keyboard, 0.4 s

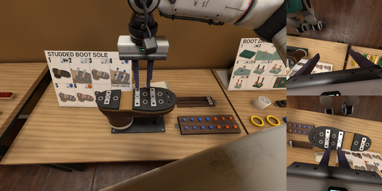R -2 318 302, -1 100 1, -100 -1 -1, 28. L -453 216 88, 0 100 0, -95 0 -31, 128. Base. Head -18 52. Camera 1305, 0 79 62, 100 0 0

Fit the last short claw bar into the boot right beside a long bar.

R> d91 w25 q1
